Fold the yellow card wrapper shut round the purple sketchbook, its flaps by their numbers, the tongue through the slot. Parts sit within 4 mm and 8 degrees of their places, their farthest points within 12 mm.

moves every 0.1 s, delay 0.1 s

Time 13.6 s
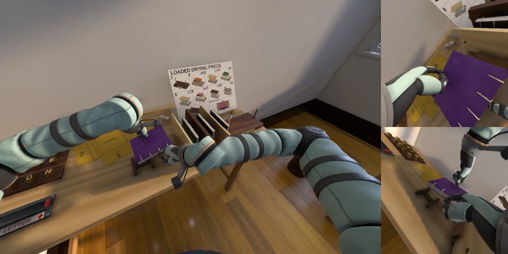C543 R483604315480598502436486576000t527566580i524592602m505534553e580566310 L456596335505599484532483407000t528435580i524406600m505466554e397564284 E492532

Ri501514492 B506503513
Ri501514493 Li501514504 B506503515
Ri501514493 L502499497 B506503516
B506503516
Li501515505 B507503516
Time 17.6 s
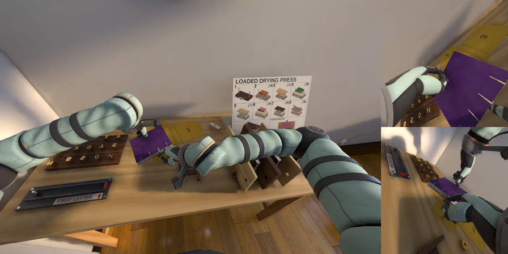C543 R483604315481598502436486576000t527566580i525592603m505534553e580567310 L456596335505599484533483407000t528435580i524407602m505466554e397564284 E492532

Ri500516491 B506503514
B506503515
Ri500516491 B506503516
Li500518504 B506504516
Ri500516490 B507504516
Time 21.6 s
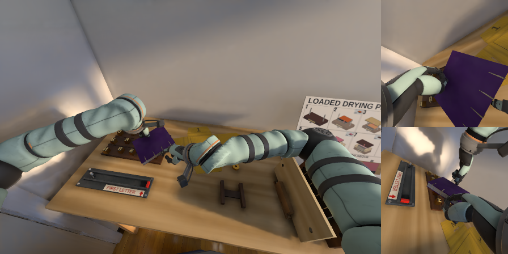C543 R489605317481598501435487575000t527566580i524593601m505534553e587566307 L459598335505599485532484407000t528435580i524408602m505466554e400564286 E492532

R522503513500498500500 L518505499500503500500i501519504
R525504514500498500500 L520506499
R527504515500498500500 L522507499500503500500
R528504515499498499500 L523507499501503500500
R527504515499498499500i503516491 L524507498501503500500i502517504
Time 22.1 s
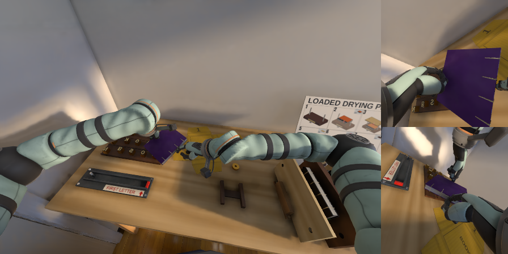C543 R503609324482598499432488572000t527566580i523593602m505534553e601564299 L468602337503599486531485406000t528435580i523410603m505466554e407566289 E492532

R527504516500498499500i504516491 L524507498500504500500
R526504516500497500500 L524507498500504500500i503515503e520511506
R525504516500497500500 L524507498500503500500i504514503
R525504515500497499500i505517491 L524507498500503500500
R524504515500497499500 L524507498500504500500
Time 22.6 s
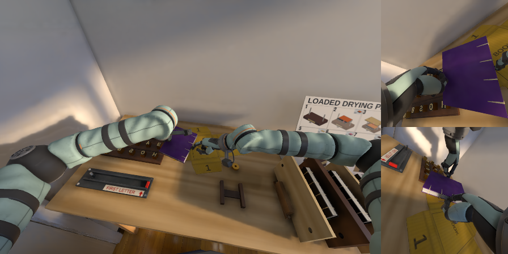C543 R519613333483599497428490569000t527566580i522593602m505534553e611559292 L479606338501599486529486405000t528435580i522413604m505466554e417569293 E492532

R523504515500497500500i506516490 L524506498500504500500i505512502
R523504515500497500500i506515490 L525506498i506511502
R522504515501497499500i507516490 L526506498500503500500i506509501
R521504514501497499500i507515491 L526506498501504500500i507506501
R520504513500496499500i508517490 L525506498501504500500i507504500
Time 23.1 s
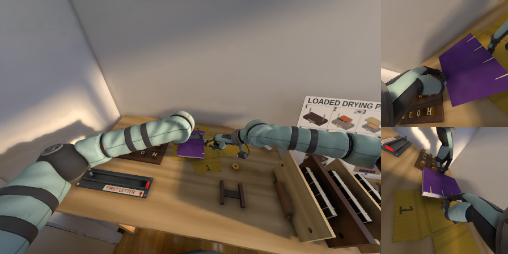C543 R533617341485599496425491566000t527566580i521594601m505534553e615556287 L491611338499599487527487404000t528435580i522419605m505466554e427571295 E492532

R519504513 L524506498500504500500i507502500
R517503511500497500500 L523504499i508500500
R514502509501496500500i509514492 L521503499500503500500i508499499
R511501508501496500500i511512492 L518503498i508497499
R508501507i512511493 L515502498i508496498
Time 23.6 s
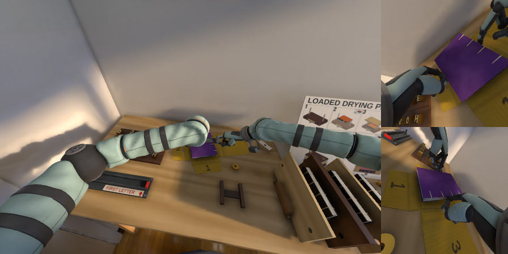C543 R544620348486599495423492563000t527566580i521599599m505534553e616558285 L501614339497599486525487404000t528435580i523418605m505466554e437572296 E492532

R502500503 L510500498i508495498
Ri511509494 Li508495498
Ri511508495 Li508496498
Ri512508495 L502498498500503500500i508496498
Ri512507495 Li508495498
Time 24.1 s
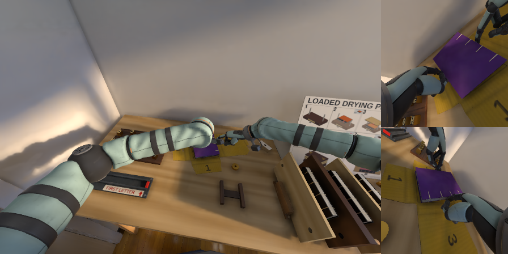C543 R546621350487599495423492563000t527566580i522597600m505534553e616558285 L503615339497599486525488404000t528435580i524412603m505466554e439573296 E492532

Ri512505496 Li509494497
Ri512505496 Li509494497
hold
R495497497500498500500
Ri509510494 Li508500499
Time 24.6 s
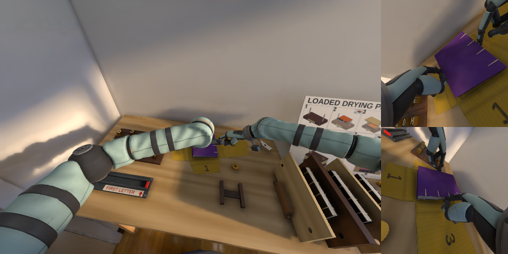C543 R546621350487599495422493562000t527566580i527590603m505534553e616558285 L503615339497599486525488404000t528435580i525404601m505466554e439573296 E492532

L502499498
R496499497i508511494 L503502498i507502500
R497502497i506513494 L503505498
R497503497i505514493 L503507497
R496502496i504513493 L503507497
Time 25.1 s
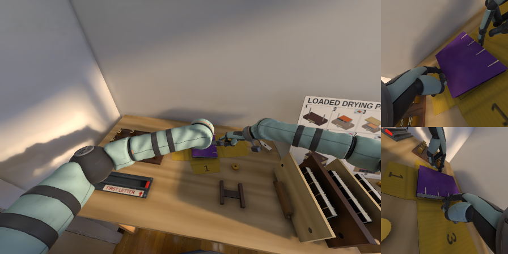C543 R546623349487599495422493562000t527566580i528590603m505534553e616559285 L503618339497599486525487404000t528435580i525404600m505466554e440574296 E492532

R496502497i505510494 L503506497i507503501
R496501497i505514492 L503505497
R495500497i505514491 L502503498i507504501
R495500498i505515491 L502501498i507505501
Ri505515491
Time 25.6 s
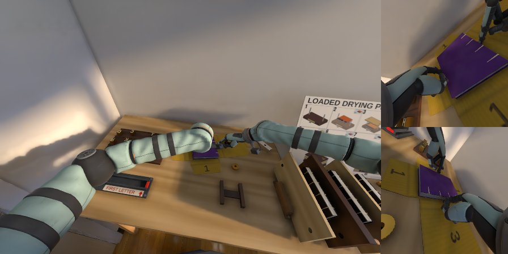C543 R546625349487599495422493562000t527566580i525591604m505534553e616560285 L504621339497599486525488404000t528435580i524407601m505466554e440576295 E492532

Ri504514490 Li507504501
hold
Ri505514490
hold
Ri506512493 Li507501500
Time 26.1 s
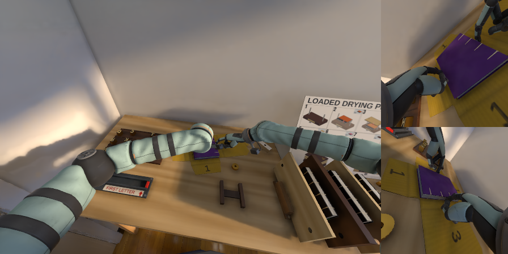C543 R546625349487599495422493562000t527566580i523594599m505534553e616560285 L504621339497599486525488404000t528435580i524409602m505466554e440576295 E492532

Ri507511494
Ri507510495 Li507500500
R495496497i508510495
R494496497i508509496 L501497497
R493496498 Li507500499
Ri509509496 L501497498
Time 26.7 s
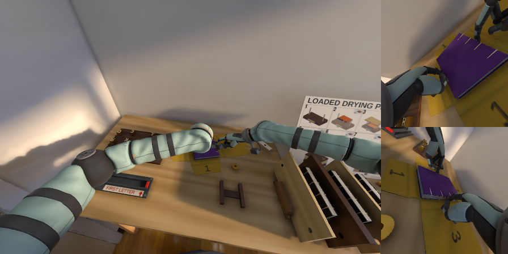C543 R546625349487599495422493562000t527566580i523594600m505534553e616560285 L503621338497599486525488404000t528435580i524409603m505466554e440576295 E492532

R494497498i509509495 L500497498
Ri509509495
R494498497i509510495 L501499498i507500499
hold
Li507500499
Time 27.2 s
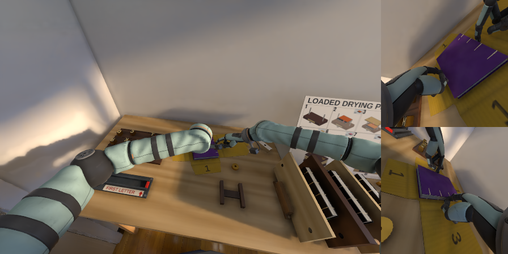C543 R545625349487599495422493562000t527566580i524592602m505534553e616560286 L503621338497599486524487404000t528435580i524408602m505466554e439576295 E492532

Ri508510494
Ri508510494
hold
R495498498
Ri508510495
R495498498
R497498499 L500498499
R499498499 L498498499i506501500
R500498498 L498497498
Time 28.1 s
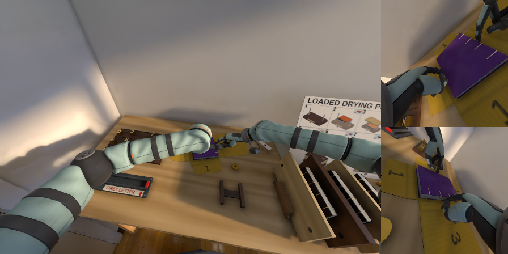C543 R545625350487599495422493562000t527566580i526592602m505534553e616560286 L502621338497599486524487404000t528435580i525408602m505466554e438576295 E492532

R500498498i505510495 L498497498
R501497498i505508496 L498498498
R502497498e500499500 L496498497i504500500
R505497497i503503497e501497499 L491498494
R506498496i502501498 L486499493
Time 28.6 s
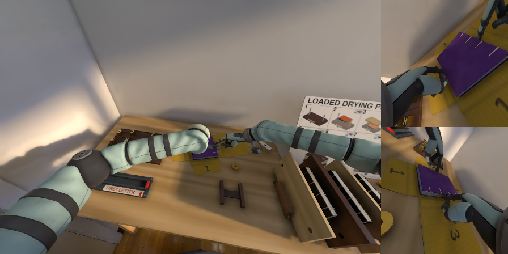C543 R547625349487599495422492562000t527566580i530600599m505534553e616559285 L500621337497599486523487404000t528435580i529408602m505466554e435577295 E492532

R504502497i495496502 L490503495i497500500
R501504498i494493504 L496505498i495499500
R501503498i494494503 L500503498i496500500
R502501497i497495502 L501502497
R503500496 L503502495i497501501
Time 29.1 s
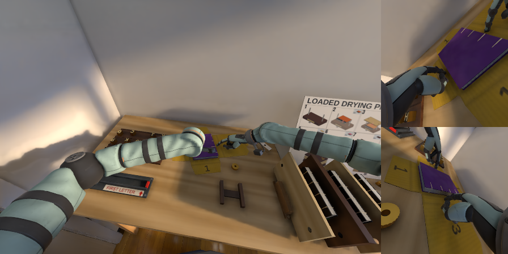C543 R549626349486599495421492561000t527566580i526596600m505534553e617560284 L498623336497599487522488403000t528435580i528407601m505466554e433578295 E492532

R504499494i498497501 L505502493i496502501
R505499492i498497502 L506501491i496503502
R506499492i498496502 L507500490
R506499493 L507500491
R504499493i499493503 L506499492i499509503
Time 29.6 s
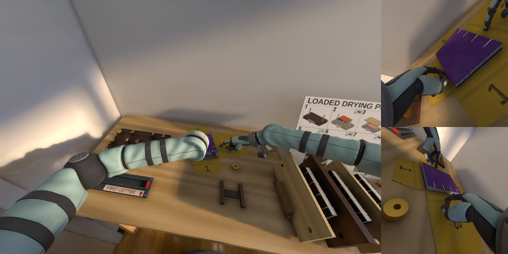C543 R552626346486599496421492561000t527566580i524597600m505534553e620559281 L501623333497599488523489403000t528435580i522402600m505466554e435578294 E492532

R502496495i499492503 L503496495i500510503
R500491498i500492503 L500491497i500509503
R499484499i500493503 L499485498i501506502
R499479499i501499500 L499479499i502499500
R499474498i501503499 L499474499i502497499e501490504
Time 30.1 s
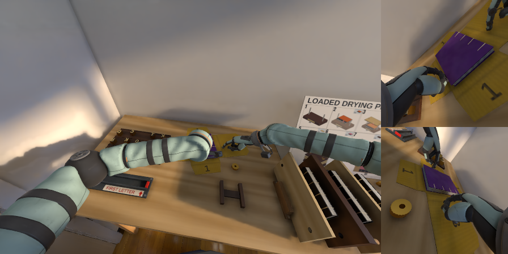C543 R553622345487599495421492561000t527566580i523588604m505534553e621555279 L502619331497599487523488403000t528435580i522412603m505466554e436575295 E492532

R499474498i501504498 L500474498i501496499
R499484499 L500484499
R499494499 L499494499
Ri500501500
L499499499
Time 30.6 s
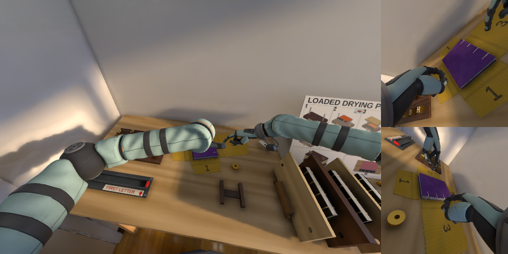C543 R553614344487599495421492561000t527566580i524592602m505534553e621552278 L502610331497599486523487403000t528435580i524408602m505466554e436571296 E492532

hold
hold
R498498499 L498498499
R497498499 L497498499
hold
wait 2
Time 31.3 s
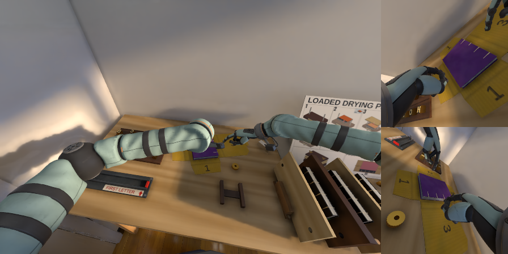C543 R553614344487599495421492561000t527566580i524592602m505534553e621552278 L502610331497599486523487403000t528435580i524408602m505466554e435571296 E492532

Lt500502502
Lt499514514i497501501m500500501
Lt494536525i492502501m500499504
Lt490558524i491503502m501499506
Lt488563511
Lt490543501i496502501m501499504
Lt493525496m500498503
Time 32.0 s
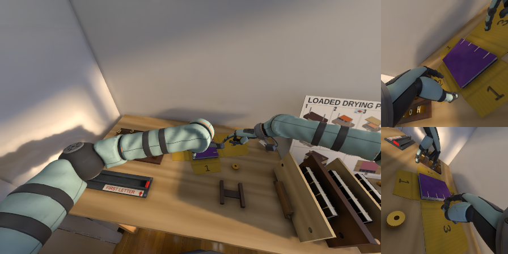C543 R553614344487599495421492561000t527566580i524592602m505534553e621552278 L502610331497599486523487403044t518494607i515410604m505465559e435571296 E492532

hold
hold
Rt500498502i499500500m500500501
Rt499485514i496499501m500500502
Rt494459526i492498502m500501505
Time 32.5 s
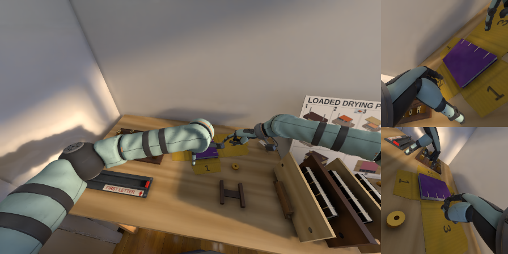C543 R553614344487599495421492561000t527563583i523592602m505534554e621552278 L502610331497599486523487403061t513510603i513411604m505463562e435571296 E492532

Rt490437523i492497502m501500505
Rt489441512i493497501m500502506
Rt489457500i495498501
Rt493477496m500502503
Rm500501502
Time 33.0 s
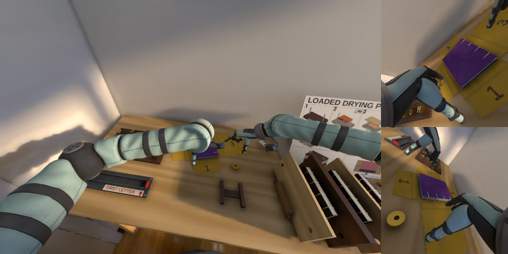C543 R553614344487599495421492561056t514494605i513589604m505536561e621552278 L502610331497599486523487403061t513510603i513411604m505463562e435571296 E492532

hold
Rt499500500i500498501 Lt500498501
R493498502500501499500t500506501i500490498 L501499497501501499500t500491500i499506502
R483498508499504499500t500510499i500483491 L503500495503504499500t500487496i499511498
R474498513498506498500t500511495i500486489 L504501494504506499500t500488494i500512495
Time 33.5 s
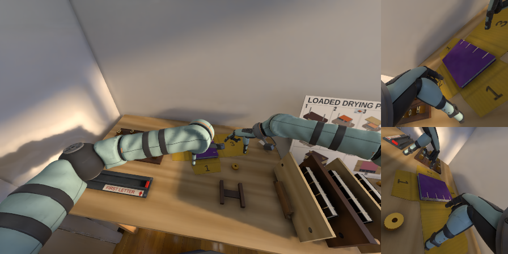C543 R549614346487599495423494563049t512495604i513578603m505536562e619553281 L502611331497599489520489403052t512505603i512417605m505463562e435572296 E492532

R468498516497507497500t500512488i500491489 L505502493504507499500i500511488
R465498518496508498500t500511488i500497494 L506502493504508499500t501498493i501510488
R464498519497509498500t500507496i500497498 L507502492505508499500i500510492
R467500517497508497500t501510501i502489497m500500498e471502527 L507502492505508499500i500503496
R470502515497507498500t500502498i500499500m501500500 L507503491505509498500i500502499
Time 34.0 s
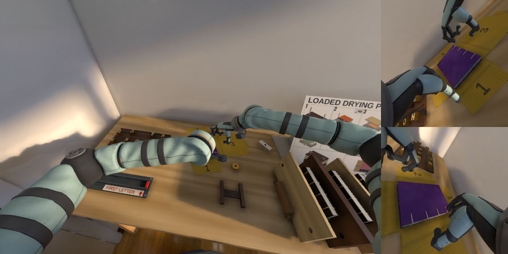C543 R532614356491599489433502574029t513510595i513566592m505537562e606555296 L506613327498600497505497400024t519485606i513434592m505463562e434576295 E492532

R476506512498506499500t501506497i501494498m500500499 L507504491505509498500i500502500
R482510509499504499500t499497496i499506501m500500501 L507505492505508499500t497504488
R489512505500503499500t500497498 L508506492505508499500t499495492
R495512501 L507507492505508499500t499498499i500503499
R498510499 L506508492504508499500t500491499i501510497m500500498
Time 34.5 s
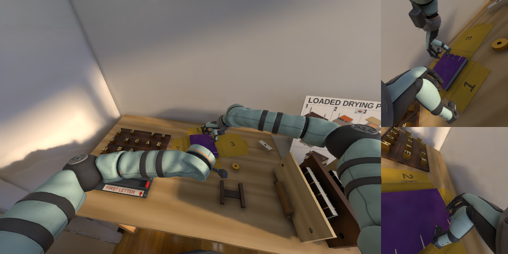C543 R524620361492599487439505579029t513511591i513568592m505537562e597559302 L511617324501600507489507401027t513489592i513436592m505463562e433581293 E492532

R499506499 L506509493504508499500t500498498i500501500m500500501
L505509493504507498500i500498501m500500501
L504509494503506499500t500500498
L503509496503504499500t501499499
R500502498i500502501 L503509497502503499500
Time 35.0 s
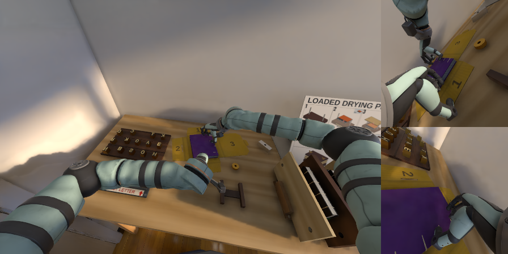C543 R523622361491599488439504579029t513510591i513567590m505537562e597560303 L514622321504599514477514404023t513486590i514437592m505463563e432585291 E492532

L502507497501503499500
Ri500503502 L500505498501502500500
Ri499503502 L499504499
L500503499
Rt499499500
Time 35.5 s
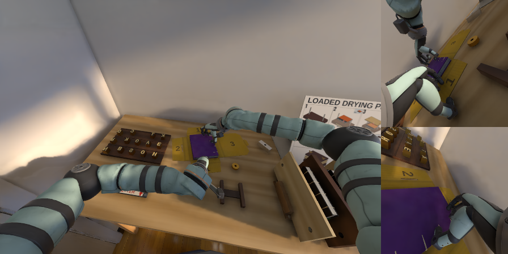C543 R523622361491599488439504579029t513510591i513568590m505537562e597560303 L515626321504599515475515405022t513485590i514437592m505463563e432586291 E492532

Ri499503503 Lt500500501
L499500500
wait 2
L499500501
R500505498i499504502 L498500504
L498500506
R500505497 L498500505t500501501
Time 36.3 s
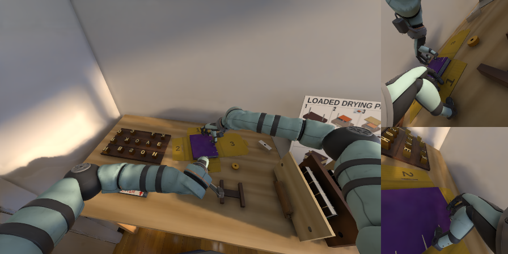C543 R523622362491599488439504579030t512510591i513568591m505537562e597560303 L515626322504599515475515404022t514485590i514437592m505463563e432586291 E492532

L499500503
R500505497 L499500502
L499499501
R499505497 L499497501t499499501
R499505496 L499494501
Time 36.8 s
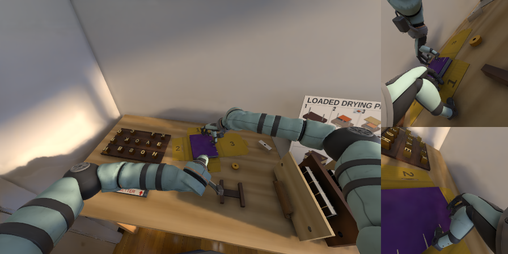C543 R523622361490599488439503579031t512510591i513570591m505537562e597560303 L514625323504599514475515404024t514486591i514437592m505463563e431586291 E492532

L498491502t499498500
R499504496t501500500 L498489503
R499504495i500501503 L498489504t498497499
L498489506t498496498
R500505496 L498490508
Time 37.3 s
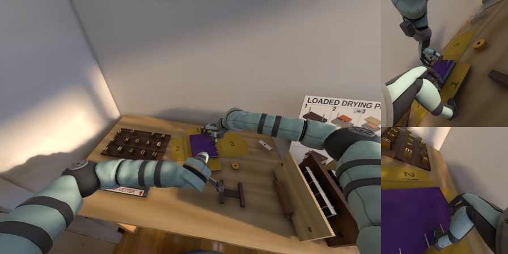C543 R523621361490599489439503579032t513510591i512571591m505537562e598560303 L514621324504599514475515404025t515488592i514437592m505463563e431583293 E492532

Ri500499503 L498491509t498494497e499491503
Ri500498502 L498493510e499491503
R500506497i500497502 L498496509
Ri500497502 Lt499495499
Ri501496502 L499501503t499496499
